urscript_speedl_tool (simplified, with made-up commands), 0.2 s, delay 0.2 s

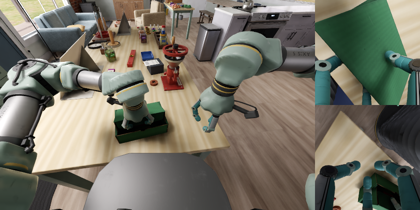R 172 348 240, 0 100 0, -94 0 -34, 33, tips 0 -25 146, 21 12 146, -21 12 147. L -85 407 296, -7 96 28, -25 -29 93, 68, tips 0 46 146, 33 -22 146, -33 -22 146. Base. Head 0 47. Camera 1297, 0 73 68, 100 0 0

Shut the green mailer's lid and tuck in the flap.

right: speedl(in_tool([0.000, 0.000, 0.000, 0.00, 0.00, 0.00]), a=5)
right: rq_move(196)
right: set_thumb([0.000, 0.000, 0.000])
right: set_index([0.000, 0.000, 0.000])
right: set_middle([0.000, 0.000, 0.000])
left: speedl(in_tool([0.000, -0.026, -0.017, 0.62, 0.01, 0.00]), a=5)
left: rq_move(108)
left: set_thumb([0.000, 0.020, 0.001])
left: set_index([0.035, -0.010, 0.000])
left: set_middle([-0.031, -0.009, 0.001])
set_base([0.000, 0.000, 0.00])
set_head([0.00, 0.00])
